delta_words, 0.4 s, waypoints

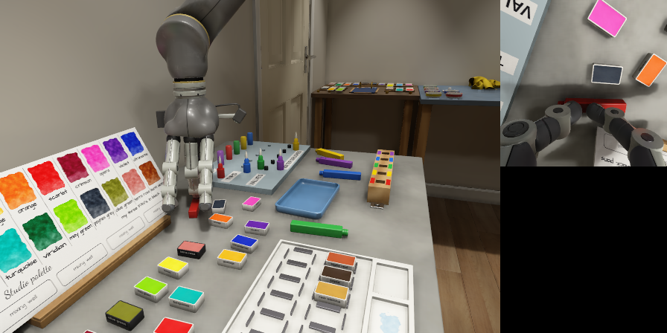R -114 262 621, 0 100 -6, 2 -6 -100, 4, tips 0 -14 175, 30 124 157, 0 13 178, -30 124 157. Base. Camera 302, -1 34 94, 100 4 0

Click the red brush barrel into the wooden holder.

R right 1 up 31 away 2 tipaway 0 open 9t500493502i500500500m500500500r500500500 B500500500
